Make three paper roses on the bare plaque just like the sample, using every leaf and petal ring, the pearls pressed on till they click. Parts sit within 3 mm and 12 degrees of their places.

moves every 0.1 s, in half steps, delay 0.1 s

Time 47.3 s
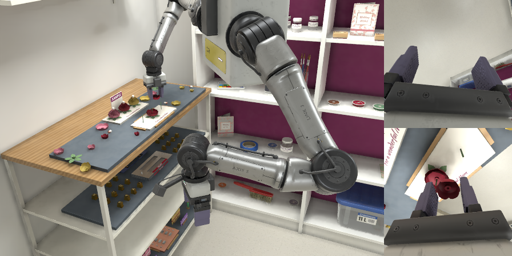C526 R449658649500600500591500542041e484556695 L495659446500600500474500597094e575623433

R485506477
hold
hold
hold
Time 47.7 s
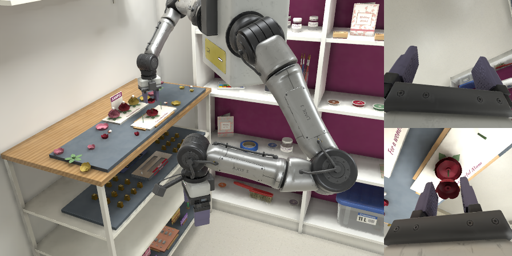C526 R446659645500600500591500542041e483560695 L495659446500600500474500597094e575623433

hold
R500522500
R502542501500498500500
R501542498
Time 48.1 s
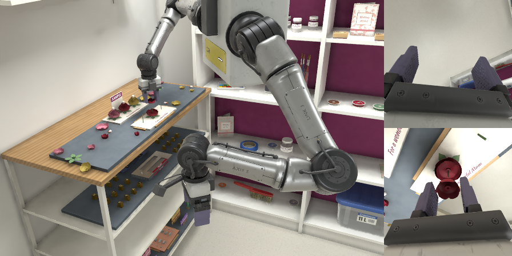C526 R446662645500600500591500542041e482563694 L495660446500600500474500597094e575623433

R501524498
R500514500
R499512502
R500508500
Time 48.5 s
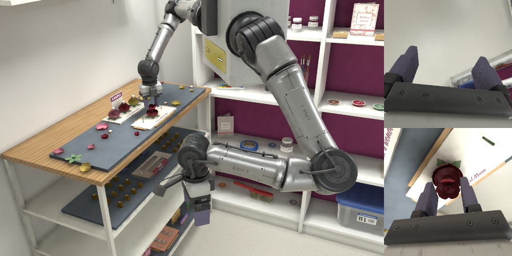C526 R446667645500600500590500543041e481566694 L495659446500600500474500597094e575623433

R500504500
hold
hold
R500504500
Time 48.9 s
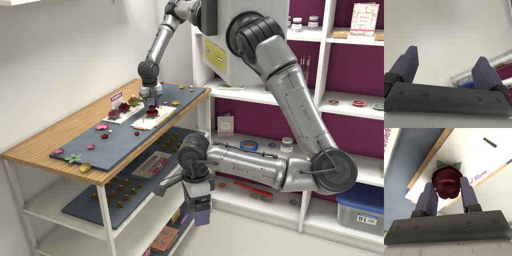C526 R446668645500600500590500543041e481566694 L495659446500600500474500597094e575623433

R500510500
R500514500
R500514500500500500506
R500510500
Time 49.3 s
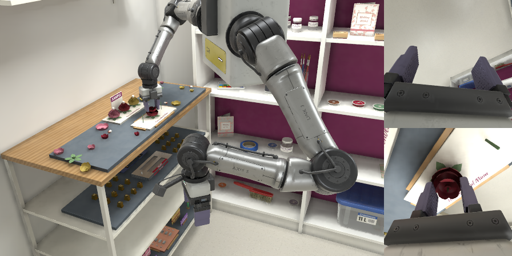C526 R446670645500600500590500543041e481568693 L495659446500600500474500597094e575623433

hold
hold
hold
hold
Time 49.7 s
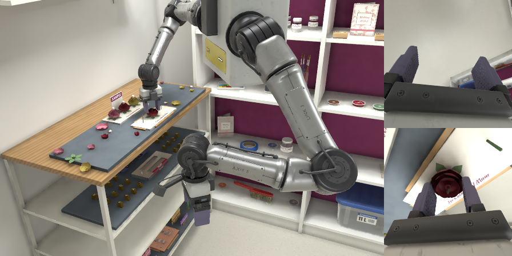C526 R446671645500600500590500543047e481569693 L495659446500600500474500597094e575623433

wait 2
R500482500
R497468496500500500492
R481468484500502500500
R464480464500506500500
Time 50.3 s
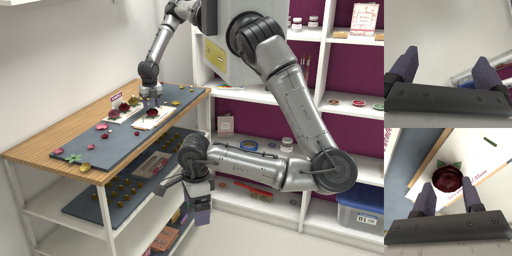C526 R445666644500600500591500542047e481566693 L495660446500600500474500597094e575623433

R443490440500508500500
R429496427500510500500
R420500418500510500500e446580460
R419500417500512500500
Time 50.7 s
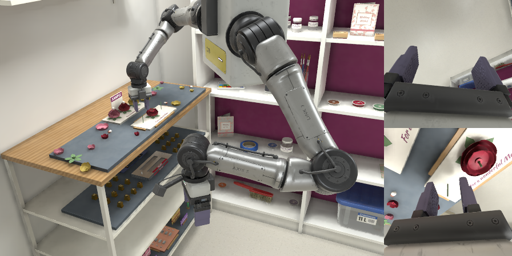C526 R432665630500600500593500536039e473579688 L495659446500600500474500597094e575623433

R417500416500512500500
R419502417500512500500
R419506417500510500500
R420512418499510502500
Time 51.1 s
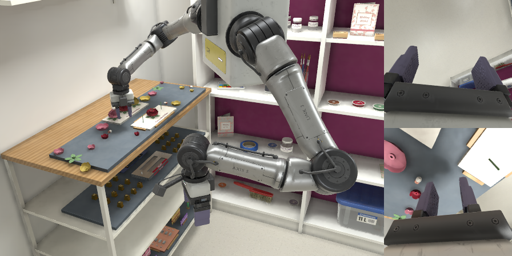C526 R414665613500600500596500529039e461594675 L495659446500600500474500597094e575623433

R423522421499510502500
R432534430500510500500
R453542452500508500500
R473542473
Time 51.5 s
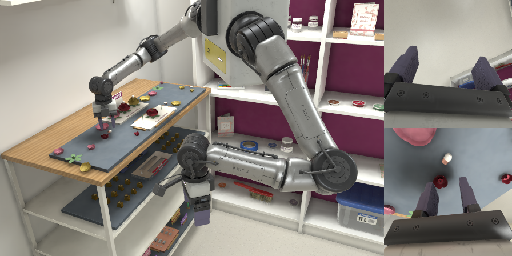C526 R401671599500600500598500522039e451605660 L495659446500600500474500597094e575623433

R490530493
R498512499
hold
hold
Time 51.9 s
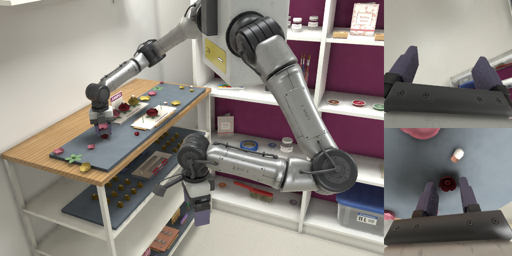C526 R399675597500600500598500522039e450607657 L495659446500600500474500597094e575623433

hold
hold
R500506500
R498512499
R498520499500502500500
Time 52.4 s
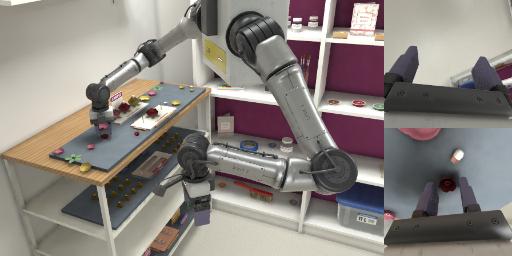C526 R399676598500600500598500522039e450607657 L495660446500600500474500597094e575623433

R498520499
R500514500
hold
hold
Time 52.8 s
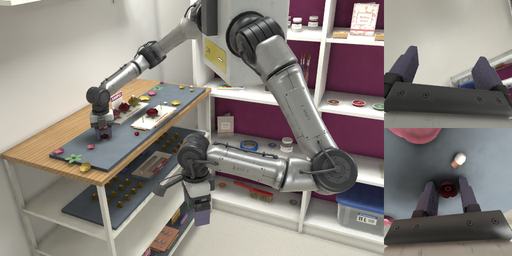C526 R399679598500600500598500521039e450608656 L495659446500600500474500597094e575623433

R500500500500500500497
R500500500500500500496
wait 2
R500500500500500500497
hold
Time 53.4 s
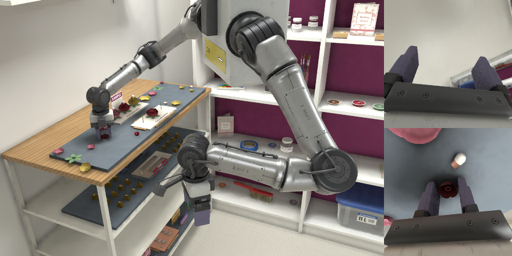C526 R399679598500600500598500521032e450608656 L495659446500600500474500597094e575623433

R500500500500500500497
hold
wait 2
R500486500
R500470500
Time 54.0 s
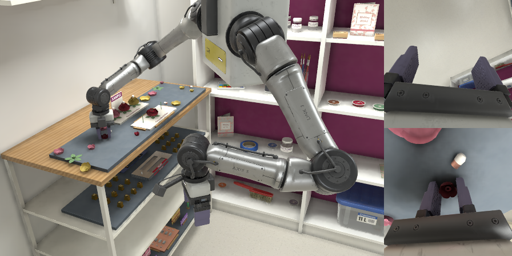C526 R399678598500600500598500521029e450608656 L495659446500600500474500597094e575623433

R503456504500498500500
R509450509500496500500
R523440525500492500500
R539436542500488500500
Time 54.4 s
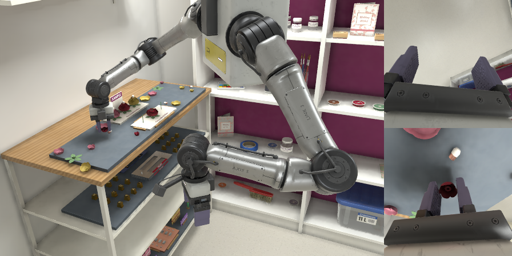C526 R401668599500600500597500524029e451603662 L495659446500600500474500597094e575623433

R557448560500484500500
R568466570500482500500
R575484573501482498500
R576492576501482498500
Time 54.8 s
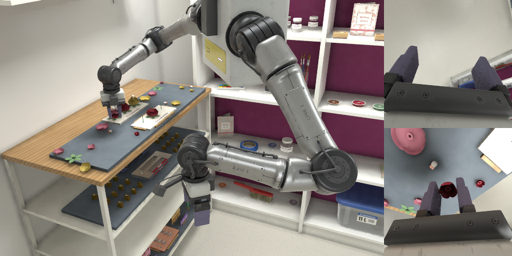C526 R414660613499600500594501535029e461592677 L495659446500600500474500597094e575623433

R574498575500480500500
R575498578500480500500
R575500578500480500500
R574502575501482498500
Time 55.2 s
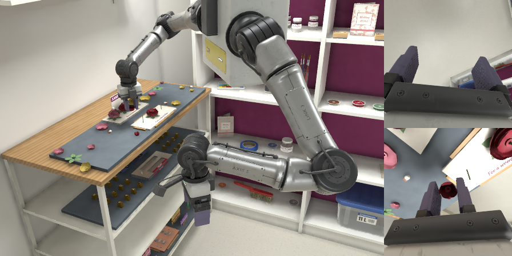C526 R430659629499600500588501548029e473578689 L495659446500600500474500597094e575623433

R572504572501482498500
R567504567498482499500
R553506555498486499500
R538506539500490500500
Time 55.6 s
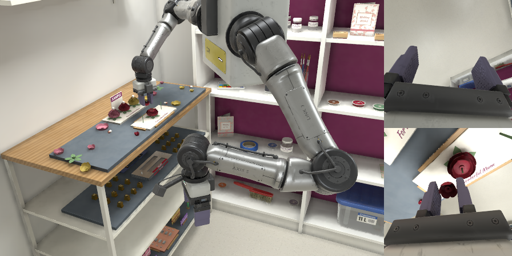C526 R444660642500600500581500558029e481563694 L495660446500600500474500597094e575623433

R520504519
hold
hold
hold
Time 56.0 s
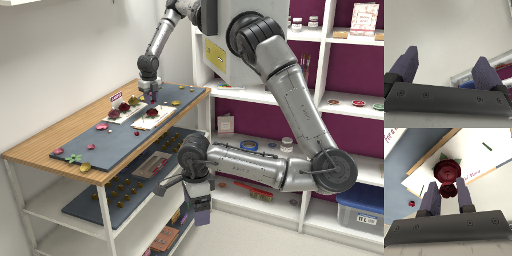C526 R446661645500600500580500560029e483561694 L495659446500600500474500597094e575623433

hold
R498516499500496500500
R498532499500494500500
R501532498
R501520498500498500500
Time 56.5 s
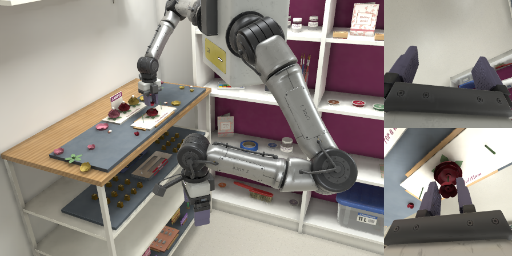C526 R446665645500600500578500562029e482564694 L495659446500600500474500597094e575623433

R500514500
R500512500
R500508500
hold
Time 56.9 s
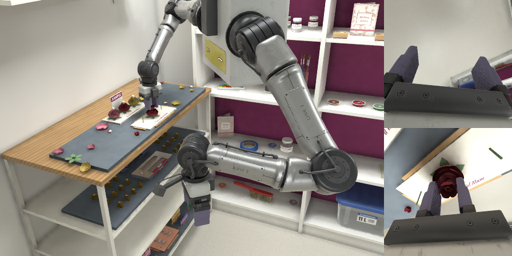C526 R446668645500600500578500563029e481566694 L495659446500600500474500597094e575623433

hold
hold
R500506500
R500510500500500500508
R500510500
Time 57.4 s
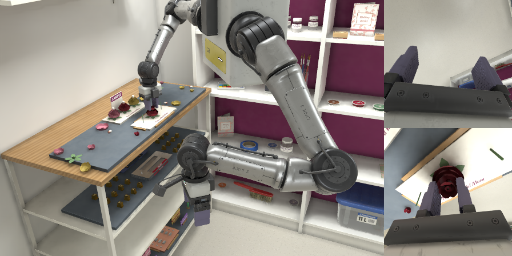C526 R446669645500600500578500563029e481567693 L495659446500600500474500597094e575623433

hold
hold
hold
hold
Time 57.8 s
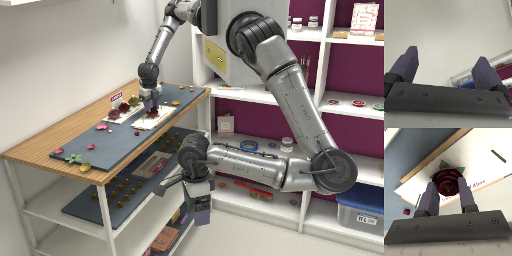C526 R446670645500600500578500563037e481568693 L495659446500600500474500597094e575623433

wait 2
R500488500
R499476497500500500492
R494474481500504500500
R488484461500506500500
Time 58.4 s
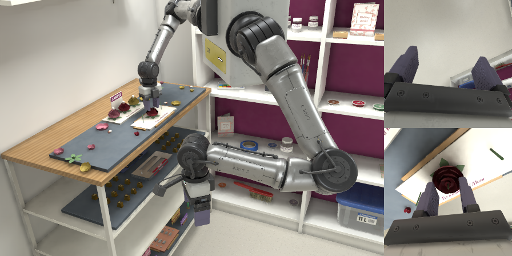C526 R446666644500600500578500562037e481566694 L495659446500600500474500597094e575623433

R482492433500510500500
R477496417500514500500
R471498405500516500500e458574468
R470502403500516500500e453576461
